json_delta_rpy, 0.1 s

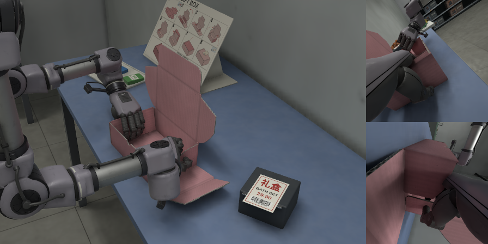R 480 -102 53, 88 23 -42, -18 97 16, 0, tips 16 35 110, 21 47 108, 5 46 63, -12 43 56, -28 40 51. L 398 120 19, -8 -25 -97, -4 97 -24, 19, tips 15 -33 122, 22 -67 125, 5 -67 125, -13 -67 121, -32 -67 109. Base. Camera -36 -938 802, 44 72 -54, 85 -52 0

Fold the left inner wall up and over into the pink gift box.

{"left": {"position": {"x": 0.4, "y": 0.7, "z": 0.4}, "grip": 0.03, "thumb": {"thumb_x": 0.0, "thumb_y": -2.9, "thumb_z": -1.8}, "index": {"index_x": -1.0, "index_y": 1.9, "index_z": -0.9}, "middle": {"middle_x": 0.0, "middle_y": 1.8, "middle_z": -0.8}, "little": {"little_x": -0.4, "little_y": 1.7, "little_z": 0.0}}}
